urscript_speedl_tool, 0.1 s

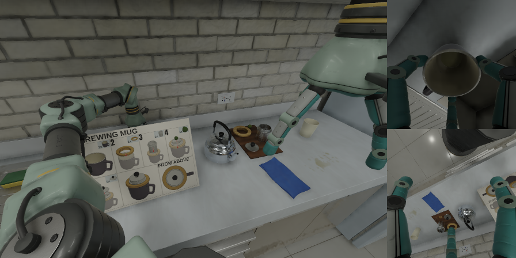R 199 162 210, 0 100 0, -75 0 66, 142, tips 0 -82 147, 71 41 147, -71 41 147. L -281 493 636, 0 100 0, 100 0 9, 92, tips 0 55 147, 47 -26 146, -47 -26 147. Base. Head 41 34. Camera 595, 0 57 82, 100 0 0

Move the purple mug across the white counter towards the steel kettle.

speedl(in_tool([0.000, 0.000, 0.000, 0.00, 0.00, 0.00]), a=5) # right
rq_move(0) # right
set_thumb([0.000, 0.000, 0.000]) # right
set_index([0.000, 0.000, 0.000]) # right
set_middle([0.000, 0.000, 0.000]) # right
speedl(in_tool([0.019, 0.148, -0.151, -0.01, 0.05, 0.18]), a=5) # left
rq_move(117) # left
set_thumb([0.000, 0.000, 0.000]) # left
set_index([0.000, 0.000, 0.000]) # left
set_middle([0.000, 0.000, 0.000]) # left
set_base([0.000, 0.000, 0.00])
set_head([0.00, 0.00])
